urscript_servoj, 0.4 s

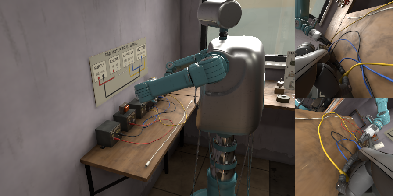R joints 59 56 -73 69 120 -62 -103, 480 -331 31, 17 6 -98, -7 100 5, 1, tips 18 35 106, 19 56 108, 6 46 62. L joints 74 12 -99 76 81 -31 -37, 483 -71 34, 27 -5 -96, 7 100 -4, 1, tips 17 -35 107, 18 -57 108, 6 -45 63. Torso joints 374. Base. Camera -126 1177 699, 41 -83 -38, -90 -43 -5
servoj([1.0318, 0.9752, -1.2824, 1.2039, 2.0959, -1.0880, -1.7972]) # right
rq_move(252) # right
set_thumb([0.018, 0.035, 0.106]) # right
set_index([0.019, 0.056, 0.108]) # right
set_middle([0.006, 0.046, 0.062]) # right
servoj([1.2852, 0.2146, -1.7252, 1.3270, 1.4223, -0.5494, -0.6503]) # left
rq_move(252) # left
set_thumb([0.017, -0.035, 0.107]) # left
set_index([0.018, -0.057, 0.108]) # left
set_middle([0.006, -0.045, 0.063]) # left
set_torso([0.374])
set_base([0.000, 0.000, 0.0000])

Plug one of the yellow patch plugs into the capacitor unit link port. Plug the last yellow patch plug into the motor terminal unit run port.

servoj([1.0447, 0.9399, -1.2788, 1.1511, 2.0906, -1.1068, -1.8063]) # right
rq_move(255) # right
set_thumb([0.019, 0.040, 0.104]) # right
set_index([0.020, 0.051, 0.105]) # right
set_middle([0.006, 0.045, 0.062]) # right
servoj([1.2762, 0.1970, -1.7060, 1.2747, 1.4698, -0.5555, -0.7190]) # left
rq_move(255) # left
set_thumb([0.018, -0.041, 0.103]) # left
set_index([0.020, -0.051, 0.104]) # left
